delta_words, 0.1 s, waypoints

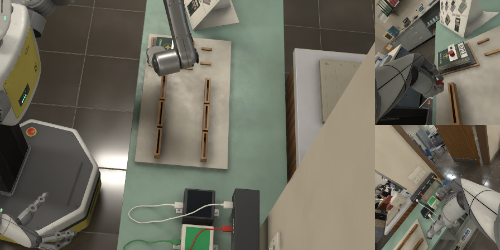R -235 1426 467, 69 37 63, 57 26 -78, 104, tips 9 -10 133, 25 112 135, 7 113 135, -11 113 131. L 21 1711 1107, -1 100 -1, 28 -1 -96, 9, tips 16 -36 134, 26 -61 136, 7 -61 135, -11 -44 62. Base. Camera 1799, 6 89 46, 100 -7 0

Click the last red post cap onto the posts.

R near 1 tipaway 0 L right 27 up 23 away 65 tipright 1 close 9t501489497i498508497m500504499r500499499 B500499500
